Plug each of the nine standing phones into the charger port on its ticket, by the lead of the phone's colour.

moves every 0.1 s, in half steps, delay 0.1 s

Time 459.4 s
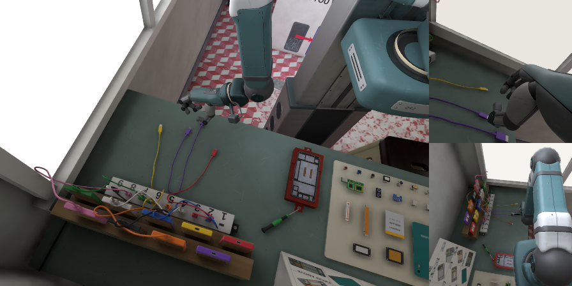C563 R500682364473595486414483548013t517528606i517566608m506544574e525552366

R548560551518492474500
R531538532512494485500
hold
hold
hold
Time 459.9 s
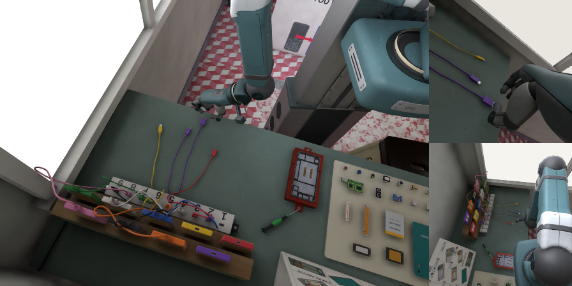C563 R508692372487599495410490542013t517528606i517566608m506544574e526557372

R502500501
R500502500
R493514491501496498500
R485526484501492498500
R485534484503492499500
R490536488502494501500
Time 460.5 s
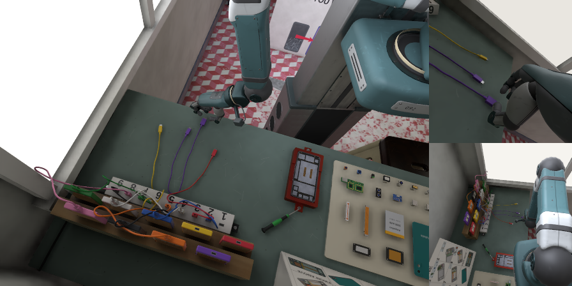C563 R506697370488599495408491539013t517528606i517566608m506544574e525561369

R494528494
R499518497
R500512500
R500508500
R500504500
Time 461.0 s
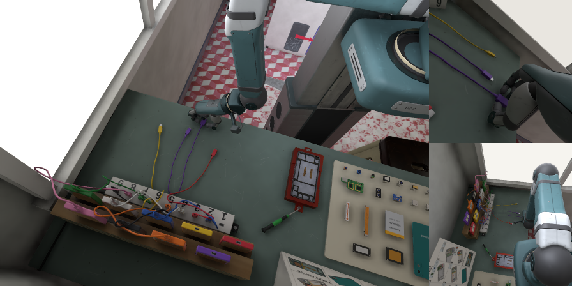C563 R505702369488599495408490537013t517528606i517566608m506544574e525566368

hold
Rt500504501i500495500
hold
R498504499500500500500t500504501i501495500
Ri501494500
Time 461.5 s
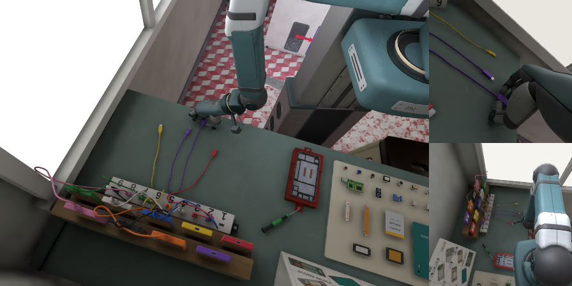C563 R506702369488599495408491537007t517531606i518562608m507544574e525566368

R497502501i501495500
Rt500498501i500499500
Rt500499500i500499498m500499498
Rm500500497
Rt500502500i500497499m500500497
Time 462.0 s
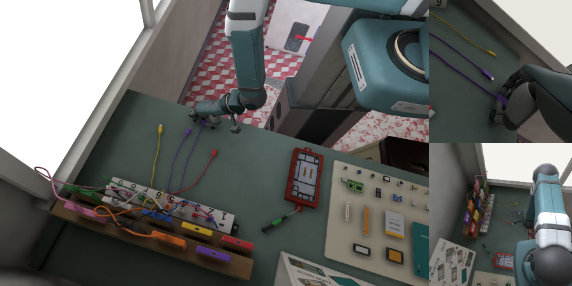C563 R505702369488599495408491537005t517531605i518559607m507544572e525566368

Rm500500497
R500502500m500500497
hold
hold
R498504499510488497500
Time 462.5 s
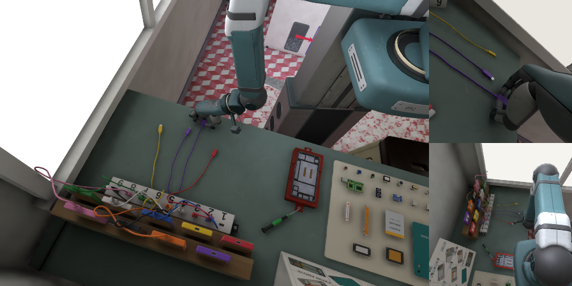C563 R505702369488599495408491537004t517533606i518559608m507544569e525566368

R498504499519476494500
R498504499524472494500
R500504500524470494500
R500504500525470496500
R500504500525470496500
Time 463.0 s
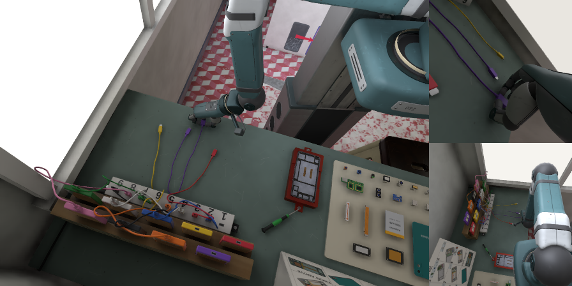C563 R505702370492599513401490512004t518533606i518559608m507544569e524565367

R501504498524472498500
R501506498525472501500
R501506498527472501500
R500506500527472501500
R500506500528472504500
